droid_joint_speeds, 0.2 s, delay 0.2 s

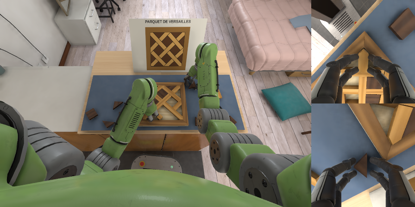R joints -3 27 7 70 133 131 73, 587 -172 33, 0 0 -100, 47 88 0, 32, tips 18 -24 147, 18 24 147, -18 24 147, -18 -24 147. L joints -24 -27 45 95 119 149 14, 363 72 55, 0 0 -100, 63 78 0, 19, tips 18 18 146, 18 -17 146, -18 -18 146, -18 18 146. Torso joints 750. Base. Head 5 64. Camera 94 6 755, 43 4 -90, 9 -100 0

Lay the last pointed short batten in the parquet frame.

[0.00, 0.00, 0.00, 0.00, 0.00, 0.00, 0.00, 0.75, 0.000, 0.000, 0.000, 0.000, 0.000, 0.000, 0.000, 0.000, 0.000, 0.000, 0.000, 0.000, -0.01, 0.01, -0.07, 0.03, 0.05, -0.06, 0.06, 0.96, 0.000, 0.000, 0.000, 0.000, 0.000, 0.000, 0.000, 0.000, 0.000, 0.000, 0.000, 0.000, 0.000, 0.000, 0.000, 0.00, 0.00, 0.00]
